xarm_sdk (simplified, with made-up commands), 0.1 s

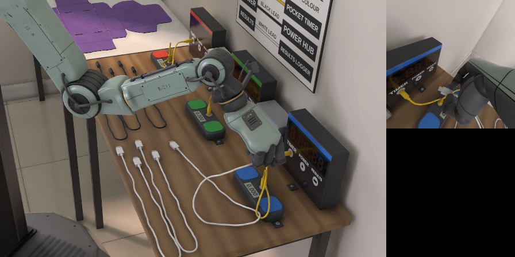R 740 113 900, 6 28 -96, 89 -45 -8, 4, tips 22 39 128, 24 70 131, 8 54 76, -13 52 68. Base. Camera 1005 -902 1702, -34 75 -57, 90 43 4
arm.set_servo_cartesian([739.9, 112.6, 899.8, -175.4, -15.9, 61.8])
arm.set_gripper_position(26)
arm.move_thumb(22.1, 39.1, 128.3)
arm.move_index(24.1, 69.7, 131.2)
arm.move_middle(8.3, 53.8, 75.6)
arm.move_ring(-13.5, 51.9, 67.7)
base.move(0.0, 0.0, 0.0)

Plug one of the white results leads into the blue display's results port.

arm.set_servo_cartesian([786.9, 105.2, 881.8, -177.8, -17.1, 50.2])
arm.set_gripper_position(0)
arm.move_thumb(23.4, 51.0, 123.3)
arm.move_index(26.1, 57.7, 124.2)
arm.move_middle(8.3, 53.6, 76.1)
arm.move_ring(-13.5, 51.2, 67.8)
